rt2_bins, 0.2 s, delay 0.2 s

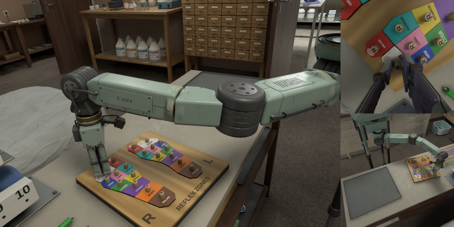R 771 381 48, 0 0 -100, -66 75 0, 20. Base. Camera 313 778 503, 43 -77 -47, -89 -46 -7

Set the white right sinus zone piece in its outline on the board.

0 118 111 157 128 128 128 128 128 128 128
